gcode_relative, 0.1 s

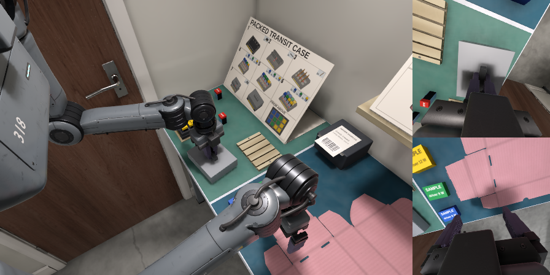R 414 -168 134, 0 0 -100, 0 -100 0, 94. L 366 163 60, 0 0 -100, -97 -25 0, 13. Base. Camera 239 -351 739, 15 64 -75, 92 -37 -13

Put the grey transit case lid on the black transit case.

T2 G91 G1 X-0.2 Y1.5 Z15.3 A0.0 B0.0 C0.0 S8.1
